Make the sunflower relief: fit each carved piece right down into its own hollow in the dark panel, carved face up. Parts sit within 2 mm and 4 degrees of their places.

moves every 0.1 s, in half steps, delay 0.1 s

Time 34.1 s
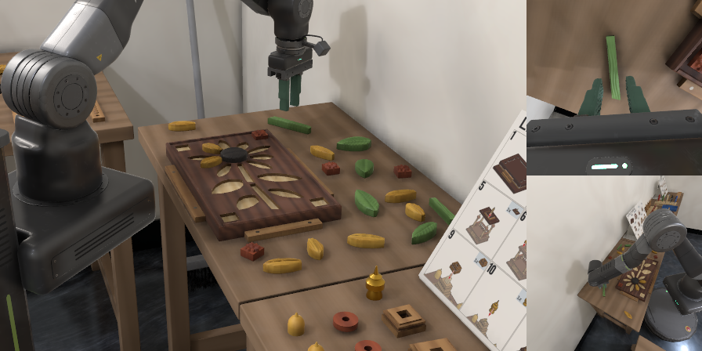C526 R517659665500600499441499420031e462538623

hold
hold
hold
R500514500
R500528500
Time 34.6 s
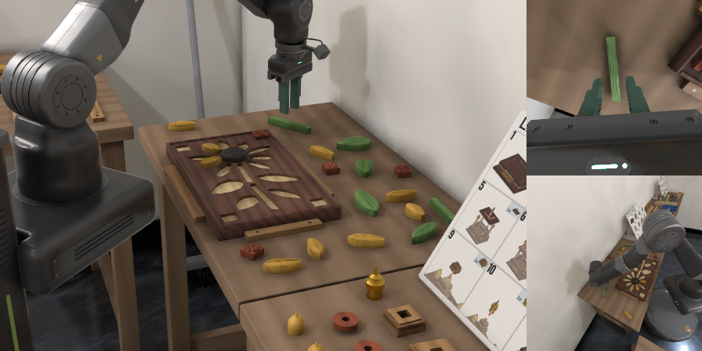C526 R517660665500600500440500420031e463539624

R498534499
R497532498
R498522499
R498510499501500498478
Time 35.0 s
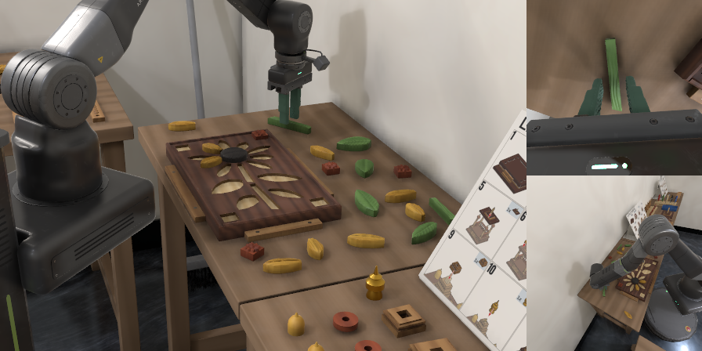C526 R517667665500600500440500420031e464543626

R498504499
R498502499500500500500
hold
hold
